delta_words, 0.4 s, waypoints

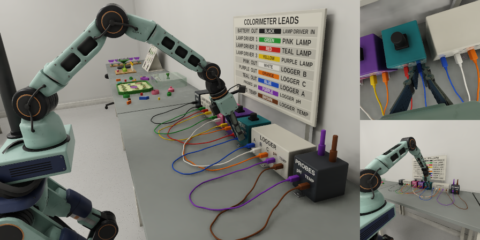R 196 427 993, 39 91 11, 27 0 -96, 13. Base. Camera 1266, -2 33 94, 100 7 0

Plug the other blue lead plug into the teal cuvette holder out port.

R left 2 up 1 near 1 tipright 1 open 17 B501500500
